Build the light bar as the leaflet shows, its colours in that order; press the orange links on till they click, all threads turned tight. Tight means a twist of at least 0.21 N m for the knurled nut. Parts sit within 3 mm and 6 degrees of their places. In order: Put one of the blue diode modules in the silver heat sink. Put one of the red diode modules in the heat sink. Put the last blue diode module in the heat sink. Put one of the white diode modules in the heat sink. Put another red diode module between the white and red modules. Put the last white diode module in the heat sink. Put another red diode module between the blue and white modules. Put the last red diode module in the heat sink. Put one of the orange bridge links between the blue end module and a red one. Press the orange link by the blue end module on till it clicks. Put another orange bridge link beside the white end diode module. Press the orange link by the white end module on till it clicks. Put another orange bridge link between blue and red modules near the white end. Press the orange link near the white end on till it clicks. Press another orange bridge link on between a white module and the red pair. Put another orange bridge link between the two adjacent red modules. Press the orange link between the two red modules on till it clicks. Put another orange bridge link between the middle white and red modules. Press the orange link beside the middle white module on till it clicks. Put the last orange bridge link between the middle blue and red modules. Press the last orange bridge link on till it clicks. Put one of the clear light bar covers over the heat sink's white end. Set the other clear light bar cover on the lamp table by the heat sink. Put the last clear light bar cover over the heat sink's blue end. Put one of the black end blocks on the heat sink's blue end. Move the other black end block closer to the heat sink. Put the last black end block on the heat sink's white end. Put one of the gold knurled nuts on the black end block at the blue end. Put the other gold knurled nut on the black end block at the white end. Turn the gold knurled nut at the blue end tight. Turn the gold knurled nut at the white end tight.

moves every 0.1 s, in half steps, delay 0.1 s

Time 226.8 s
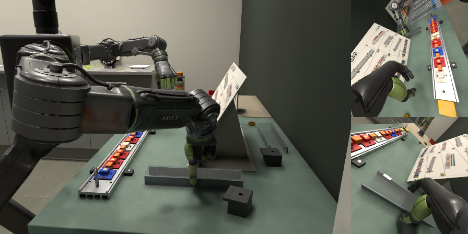C515 R511582417500600500511500599072t515503624i524590626m507591625r490540566l479539559e458520342 L487556536499600502460498592026t515473624i524433626m506432625r490460566l478461560e417515597

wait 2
Rt500505500i500496500m500495500
hold
Rt500505500i500496500m500495500
Rt500504500i500496500m500495500
Rt500504500i500496500m500495500
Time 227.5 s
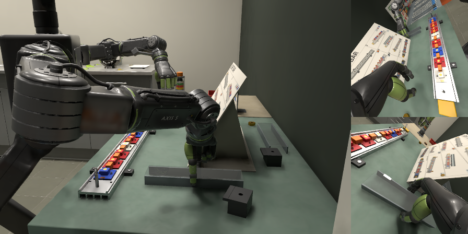C515 R511582417500600500511500599063t515508624i524587626m506586625r490540566l479539559e458520342 L487556536499600502460498592026t515473624i524433626m506432625r490460566l478461560e417515597

Rt500504500i500496500m500495500
Rt500504500i500496500m500495500
Rt500499500i500495500m500500499
Ri500495500m500501500
Rt500504500i500499500m500498500
Rt500511499i500499499m500495499r500500498l500500499
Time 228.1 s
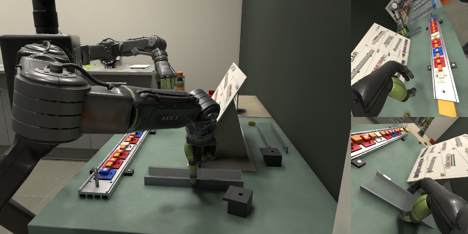C515 R511582417500600500511500599056t515509624i524580626m506581625r490540566l479539559e458520342 L487556536499600502460498592026t515473624i524433626m506432625r490460566l478461560e417515597

Rt501516499i500496500m500493499r500500497l500500497
Ri499494500
Ri499493500m500492499r500500497l501501497
R497496500r500500497
R497484500i500493499l501501498
R497464500r500500497l500500498
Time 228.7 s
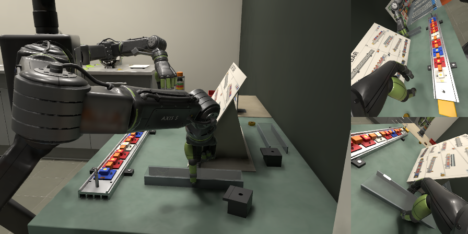C515 R511582417500600500511500599053t515512624i523580626m507580625r490540561l479540555e458520342 L487556536499600502460498592026t515473624i524433626m506432625r490460566l478461560e417515597

R494432500
R485406502t501514498r500501497l500500498
R463398505
R442404505500498500500
R420430507500488500500r499501499l500501499
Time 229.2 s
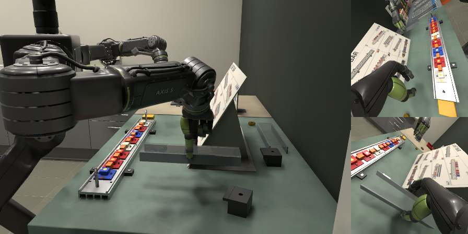C515 R509566417501600500511500599053t515512624i524580626m507580625r490541558l479540553e454516340 L487556536499600502460498592026t515473624i524433626m506432625r490460566l478461560e417515597

R403458511499474502500
R398480520499462502500
R404494530502454501500r500502499
R417498549502450501500
R431498567500448503500
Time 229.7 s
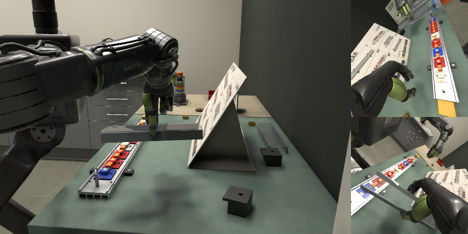C515 R482552421501600500484500599053t516512624i524580626m507580625r490542556l478541551e447514337 L487556536499600502460498592026t515473624i524433626m506432625r490460566l478461560e417515597

R446500580500444503500
R459500586500444500500
R471498591500446500500
R479498591502446501500e616482604 Le502500501
R482498593502446501500e603476619
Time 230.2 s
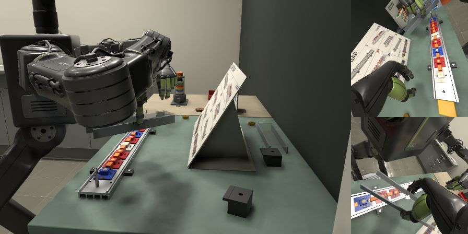C515 R468553443501600499437501578053t516512624i524580626m507580625r490543556l478541551e476517354 L487556536499600502460498592026t515473624i524433626m506432625r490460566l478461560e417515597

R486498594500446500500e591492633 Le498494499
R485500596500448500500e577506639
R488498599503450500500e558502644 L498496499e501492498
R490504600503452500500e541504645 Le500504500
R490508600500456500500e525508644
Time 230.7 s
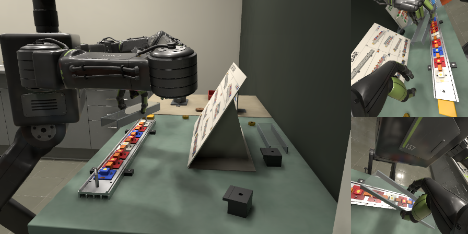C515 R465553469500600500407500537053t516512624i524580626m507580625r490543556l478541551e500514391 L487557536499600502460498592026t515473624i524433626m506432625r490460566l478461560e417514597

R489516604500468500500e511508637
R490528603501482498500e498512615
R492548586e492522588
R493562563
R495556533
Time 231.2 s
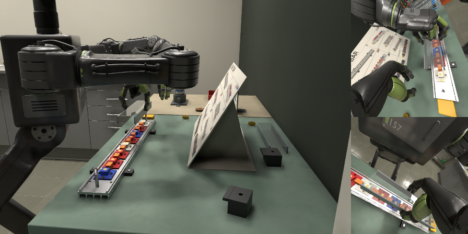C515 R463560497500600499401500512053t516512624i524580626m507580625r490543556l478541551e502517425 L487557537499600502460498592026t515473624i524433626m506432625r490460566l478461560e417514597

R498536509
R498518496
hold
hold
R498498499
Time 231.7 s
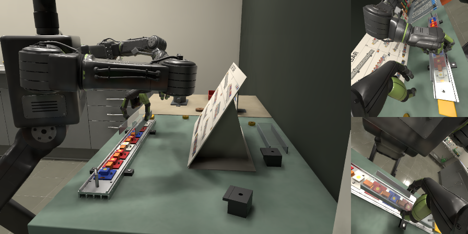C515 R463569501500600500401500513053t516512624i524580626m507580625r490543556l478541551e501523429 L487557536499600502460498592026t515473624i524433626m506432625r490460566l478461560e417514597

hold
hold
hold
R500498494
hold
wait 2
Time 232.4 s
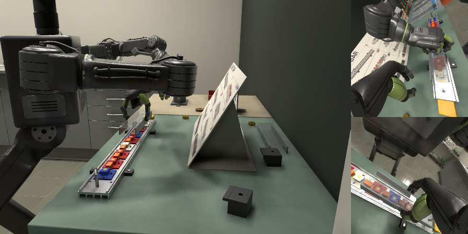C515 R463570501500600500401500513053t516512624i524580626m507580625r490543556l478541551e501523429 L487557536499600502460498592026t515473624i524433626m506432625r490460566l478461560e417514597

R497500500500498500500
R497502503
R499508504500498500500
R500514503500498500500
R498516499
R497516497
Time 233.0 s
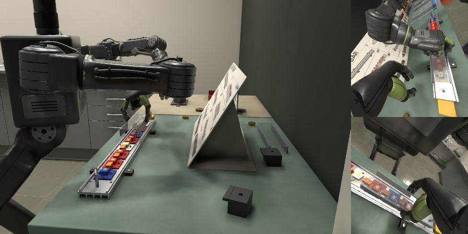C515 R463572502500600500401500511053t516512624i524580626m507580625r490543556l478541551e501524430 L487557536499600502460498592026t515473624i524433626m506432625r490460566l478461560e417514597

R500516497
R500516497
R498510499
R498506499
hold
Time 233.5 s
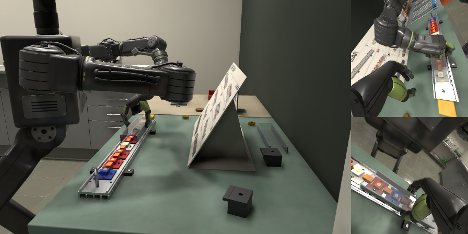C515 R463576502500600500401500511053t516512624i524580626m507580625r490543556l478541551e500527430 L487557536499600502460498592026t515473624i524433626m506432625r490460566l478461560e417514597

hold
hold
R501498496
R505500497
hold
R501502498
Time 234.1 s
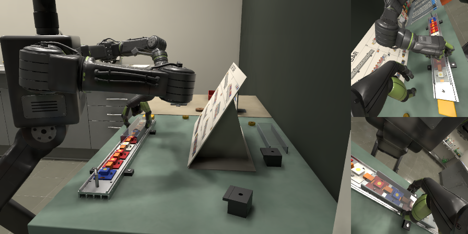C515 R463577502500600500401500511053t516513624i524581625m507581626r490543556l478541551e500528430 L487557536499600502460498592026t515473624i524433626m506432625r490460566l478461560e417514597

R497502497
R491500498
R490500499
R494500498
R498500496
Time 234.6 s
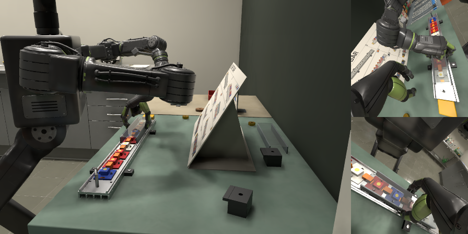C515 R463578503500600500401500511053t516511624i524580625m507580625r490543556l478541551e500528430 L487557536499600502460498592026t515473624i524433626m506432625r490460566l478461560e417514597

R501500493
R501500490
R501500490
R500502494
R500502500
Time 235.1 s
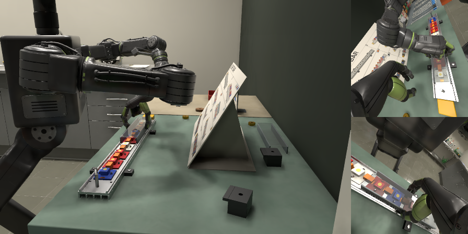C515 R463578502500600500401500511053t515512624i524580625m506580625r490543556l478541551e500528429 L487557536499600502460498592026t515473624i524433626m506432625r490460566l478461560e417514597

R502500504
R502500507
R501500508
hold
hold
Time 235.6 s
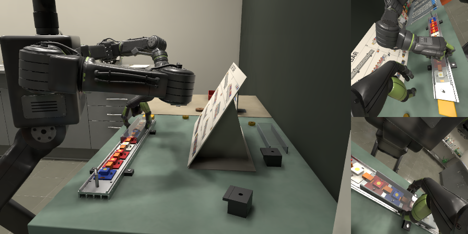C515 R463578503500600500401500511053t517511624i524580625m507580625r490543556l478541551e500528431 L487557536499600502460498592026t515473624i524433626m506432625r490460566l478461560e417514597

R500500497
R500500494
hold
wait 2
Rt500507500i499497500m500496499
Rt501500500i501500500m500499500
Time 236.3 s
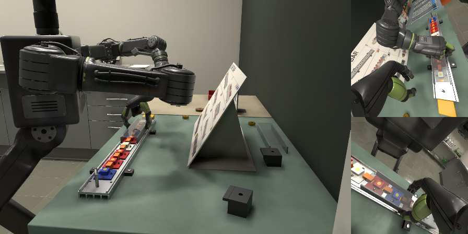C515 R463578502500600500401500511053t516511624i524580625m507580625r490543556l478541551e500528430 L487557536499600502460498592026t515473624i524433626m506432625r490460566l478461560e417514597

Rt500498500i500502500m500502500
Rt500496500i500504500m500504500
R498492499t500492500i500509500m500510500r500499502l500499502
R498482499t500494500i500508500r500500504l500499504
R498474499t500497500i500505500m500505500r500499504l500499503
R498464499t499500500r500497504l501499505
R497436497r500498504e503466503
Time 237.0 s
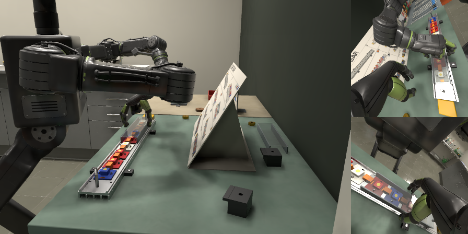C515 R463575503500600500401500511071t516503624i524589626m507590625r490542560l478540555e500527430 L487557536499600502460498592026t515473624i524433626m506432625r490460566l478461560e417514597

R497416497t500501500r500499505l501499504e503450505
R498430499t500501500l500500502
R500456497l500500501
R500480497r500500501
hold
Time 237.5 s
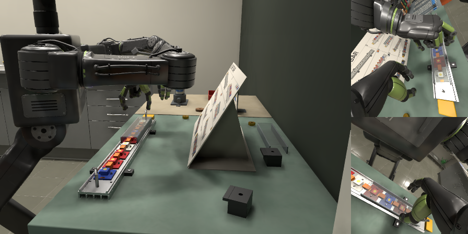C515 R463559503500600500401500511071t515504624i524590626m507590625r490540565l479539559e501518431 L487557536499600502460498592026t515473624i524433626m506432625r490460566l478461560e417514597

R497498497
R497498497
B500500499
B502503491
B506507476
B511512459
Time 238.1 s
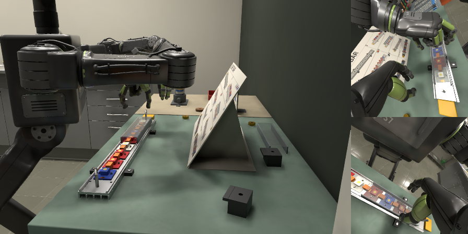C515 R463558502500600500401500512071t515504624i524590626m507590625r490540566l479539559e501518430 L487556536500600502461498592026t515473624i524433626m506432625r490460566l478461560e419514597

B515515446
B517518438
B518519436
B517518438
B515515445
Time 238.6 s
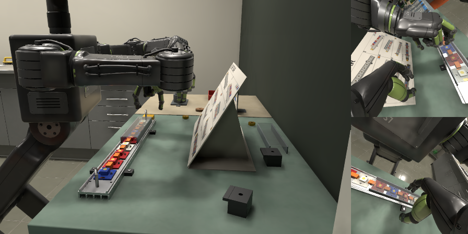C515 R475558499500600500405500530071t515504624i524590626m507590625r490540566l479539559e498518421 L505557528500600502478498598026t515473624i524433626m506432625r490460566l478461560e452514601

B511512456
B507508472
B503503489
hold
hold
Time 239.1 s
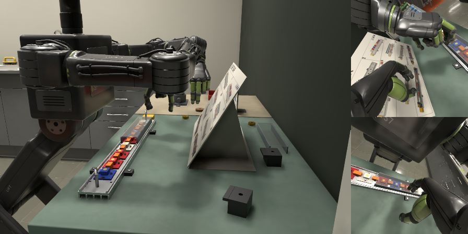C515 R485558494500600500411500545071t515504624i524590626m507590625r490540566l479539559e495518414 L519557518500600502495498600026t515473624i524433626m506432625r490460566l478461560e475514599

hold
hold
hold
hold
hold
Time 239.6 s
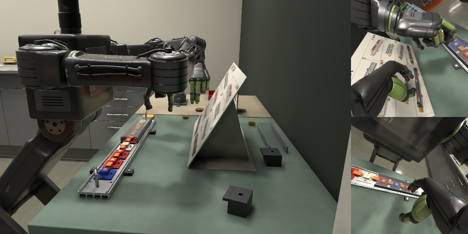C515 R485558494500600500411500545071t515504624i524590626m507590625r490540566l479539559e495518414 L518557518500600502494498600026t515473624i524433626m506432625r490460566l478461560e474514599

hold
L499494510500496503500t500512500i499488500m500489500
L503490524499492504500t500523500i499477500m500477500
L509486548499486507500
L512480569499478510500
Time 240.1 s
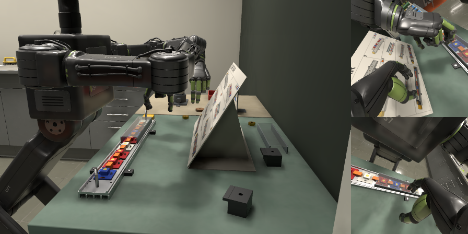C515 R485558494500600500411500545071t515504624i524590626m507590625r490540566l479539559e495518414 L519556520498600501492498600048t515484625i524421626m507421626r490460566l478461560e473514600

L517478581498474514500
L521478585497472516500
L527480582497470516500
L535482578495468517500
L550492568494464519500
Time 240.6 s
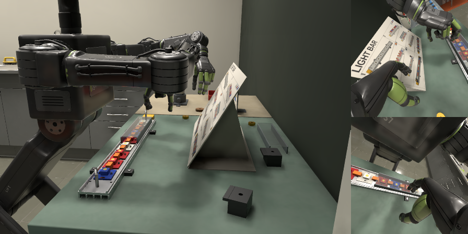C515 R484558494500600500411500545071t515504624i524590626m507590625r490540566l479539559e495518414 L524551543485599496467499594071t514496624i523410626m506410625r490460566l478461560e463514605

L563500553493462520500
Re502500504 L575510526493464520500e544496477
L581520505494464519500
L584522486494466516500
L580526472494468516500
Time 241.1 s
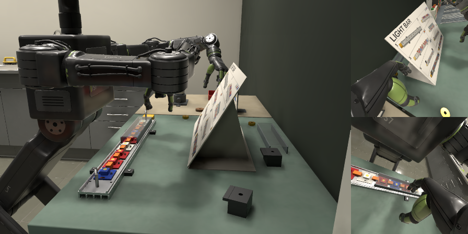C515 R485558494500600500411500545071t515504624i524590626m507590625r490540566l479539559e495518414 L542552554470594481437496578071t514497624i523410626m506410625r490460566l478461560e471514601

L577528464492470515500
L577530458491470513500
L575528454491470511500
L572528448489470509500e556510442
L568526443489470509500
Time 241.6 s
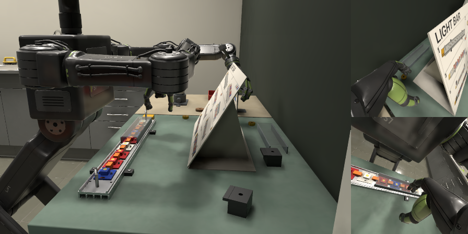C515 R485558494500600500411500545071t515504624i524590626m507590625r490540566l479539559e495518414 L564560545465587464418491557071t514497624i523410626m506410625r490460566l478461560e488518587

L564526442489468506500
L558528439488466505500
L551526436487462502500
L537526434487460497500
L524524439490462494500
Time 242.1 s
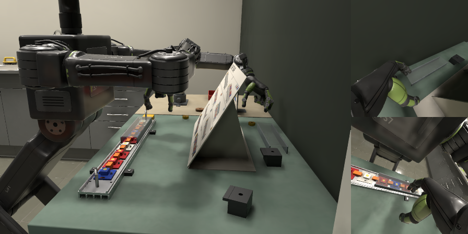C515 R485558494500600500411500545071t515504624i524590626m507590625r490540566l479539559e495518414 L582568529474579445405490530071t514496624i523410626m506410625r490460566l478461560e497522574

L510522458492476493500
L500518482495490496500
L497512495
hold
L497496497501500498500
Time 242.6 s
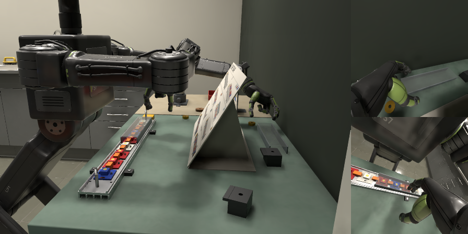C515 R485558494500600500411500545071t515504624i524590626m507590625r490540566l479539559e495518414 L586574521488576436401494512072t515496624i523410626m506410625r490460566l478461560e496526575

hold
hold
hold
hold
L495496496
hold
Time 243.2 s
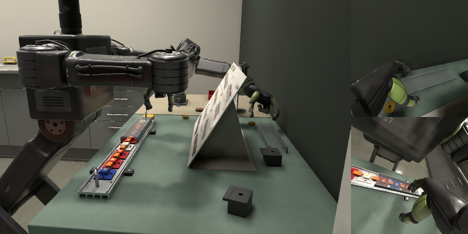C515 R485558494500600500411500545071t515504624i524590626m507590625r490540566l479539559e495518414 L586574521488577437401495512072t515496624i523410626m506410625r490460566l478461560e496526576

L497496497
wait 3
L501498496
L504502495
L504506495500498500500
L504506498
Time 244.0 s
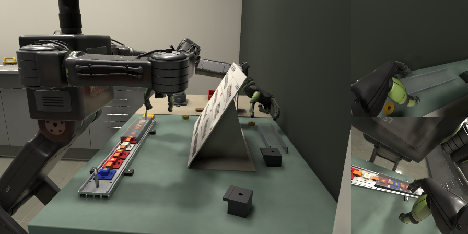C515 R485558494500600500411500545071t515504624i524590626m507590625r490540566l479539559e495518414 L587574520488577437401495512072t515496624i523410626m506410625r490460566l478461560e497526575

L503508497
L501508496
L500508497
L498506499
L498508499
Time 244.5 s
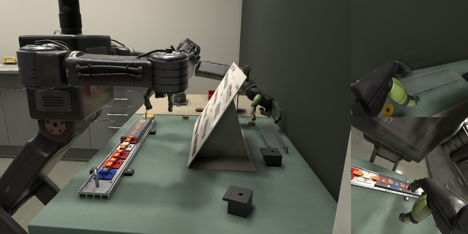C515 R485558494500600500411500545071t515504624i524590626m507590625r490540566l479539559e495518414 L588577520489576437401495511072t515496624i523410626m506410625r490460566l478461560e497528573

L498508499
L497508497
L497508497
L497508497
L498508499e505502491
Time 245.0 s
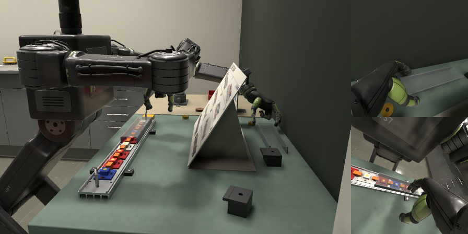C515 R485558494500600500411500545071t515504624i524590626m507590625r490540566l479539559e495518414 L588580520489577437401495511072t515496624i523410626m506410625r490460566l478461560e498530572

L497508497
L497506497
L498508499
L498506499
hold
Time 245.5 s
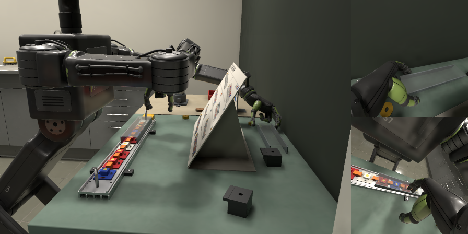C515 R485558494500600500411500545071t515504624i524590626m507590625r490540566l479539559e495518414 L588583520489577437401495511072t515496624i523410626m506410625r490460566l478461560e498531571

hold
hold
Lt500494500i500503499m500505500
L497496500500498500500
Lt500494500i500504500m500505500
Lt500495500i500506500m500505500
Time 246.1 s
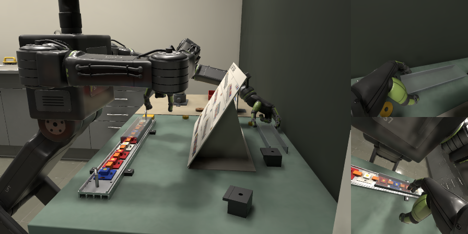C515 R485558494500600500411500545071t515504624i524590626m507590625r490540566l479539559e495518414 L589584520489576436401495510063t515492624i523413625m506414625r490460566l478461560e498531571

L497498497t500495500m500505500
Li500505500m500505500
Lt500501500i501500500m500501500
Lt501491499i500504500m500504499r500500499l500500499
Lt501482498i500508499m500507498r500500497l501500497
Lt502476497i499512499m500511498
Lr500500497l501499497
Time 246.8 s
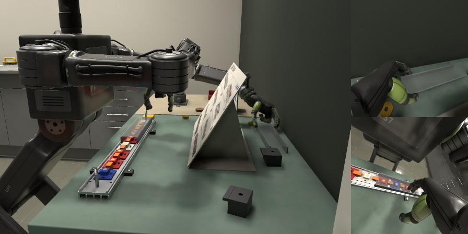C515 R485558494500600500411500545071t515504624i524590626m507590625r490540566l479539559e495518414 L589584520489577437401495510054t515488624i524419625m507418625r490460565l479461559e498531571

Lt502476496i499513499m499513498r500500497l501499497
Lt501476496
Lr500500497l500500498
L497494497
L496482499m500512497r499499497l500500498
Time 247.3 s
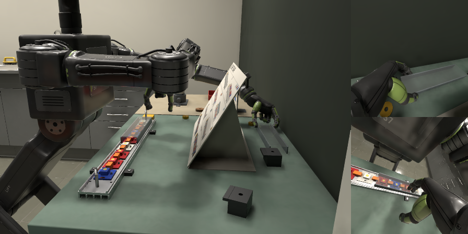C515 R485558494500600500411500545071t515504624i524590626m507590625r490540566l479539559e495518414 L589584520489577436401495510052t515487624i524419625m506419625r491460561l479460555e498531571

L496464502
L498438514496500502500
L496414529492500503500r500499499l500499499
L493404547486500504500
L491400556482498505500e486470525
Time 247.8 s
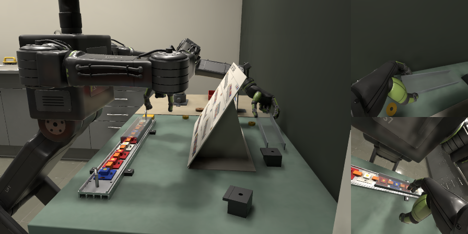C515 R485558494500600500411500545071t515504624i524590626m507590625r490540566l479539559e495518414 L588572523489574434401494510052t514487624i524420626m507419625r490459557l479460552e497526575

L487402560480496504500t502476496r500499499l500499499e482468530
L483400559480496504500e476470530
L476402558482496503500e474474533
L470402556482494503500
L463404555483494501500
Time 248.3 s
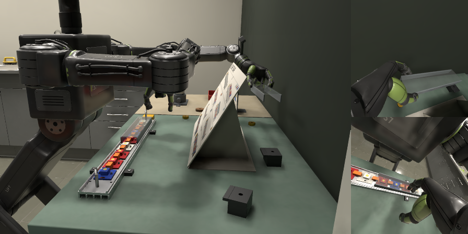C515 R485558494500600500411500545071t515504624i524590626m507590625r490540566l479539559e495517414 L585547537489562423401492508052t514487624i524420626m507419625r490458556l478458551e491517584

L454406553484494500500
L441414546486496501500
L428422540487498499500
L409440532491500498500e417490555
L395464520497500497500
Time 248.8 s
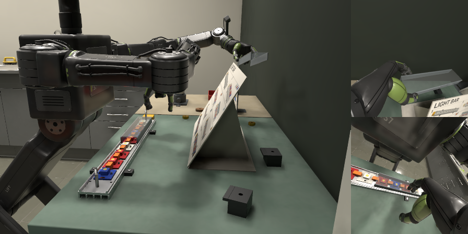C515 R485558494500600500411500545071t515504624i524590626m507590625r490540566l479539559e495518414 L571521553493549413400492504052t514487624i524420626m507419625r490458556l478458551e476513597

L388494506503502497500
L391524495508502497500
L401548485512500495500
L412564476515498498500
L422576471517498499500
